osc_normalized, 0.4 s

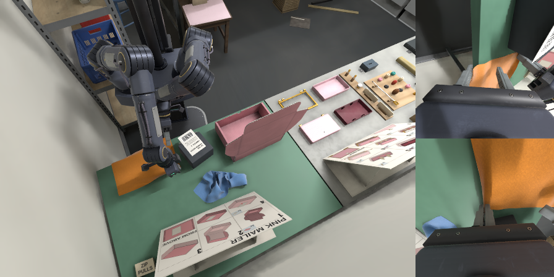R 516 13 839, -5 21 -98, -97 -23 0, 2. L 368 -20 835, 63 -8 -77, 77 20 61, 54. Base. Camera 857 116 1754, -45 6 -89, 19 98 -3

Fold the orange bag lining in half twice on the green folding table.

[0.000, 0.000, 0.000, 0.000, 0.000, 0.000, 1.00, 0.037, 0.010, 0.076, 0.000, 0.000, 0.000, 0.01, 0.000, 0.000, 0.000]
